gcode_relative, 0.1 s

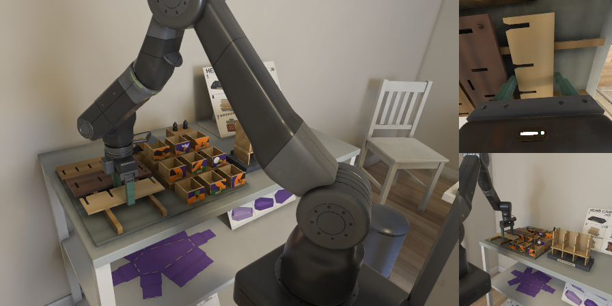R 564 196 39, 0 0 -100, -100 1 0, 82. Base. Camera -162 448 547, 68 -58 -45, -62 -78 7

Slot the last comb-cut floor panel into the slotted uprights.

G91 G1 X-0.3 Y-0.1 Z0.0 A-0.1 B0.1 C0.0 S41.8
